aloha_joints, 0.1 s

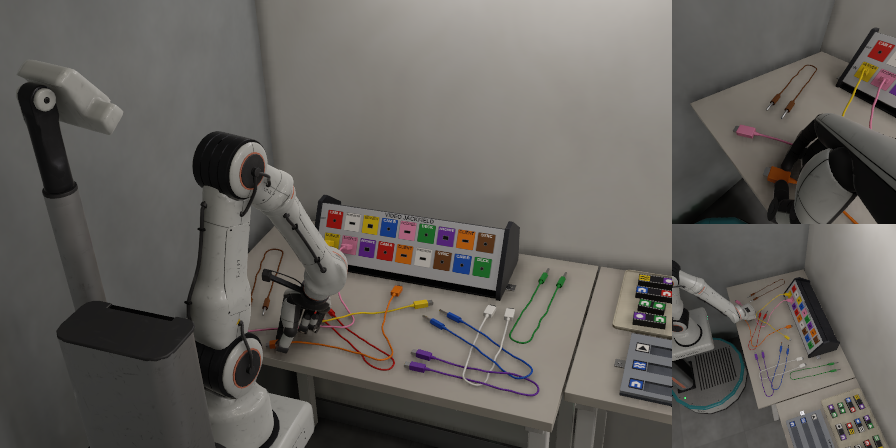R joints 13 8 143 53 42 -94, 398 77 2, -34 29 -90, 89 41 -20, 6, tips 25 45 155, 26 83 157, 9 64 89, -15 61 79, -31 60 72. Torso joints 442. Base. Camera -919 -698 1178, 79 36 -50, 38 -92 -7
[0.222, 0.147, 2.499, 0.918, 0.729, -1.634, 0.05, 0.025, 0.045, 0.155, 0.026, 0.083, 0.157, 0.009, 0.064, 0.089, -0.015, 0.061, 0.079, -0.031, 0.060, 0.072, 0.442, 0.000, 0.000, 0.000]

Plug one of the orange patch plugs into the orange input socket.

[0.220, 0.151, 2.496, 0.916, 0.727, -1.630, 0.06, 0.025, 0.044, 0.155, 0.026, 0.085, 0.157, 0.009, 0.064, 0.089, -0.015, 0.062, 0.079, -0.031, 0.060, 0.072, 0.442, 0.000, 0.000, 0.000]
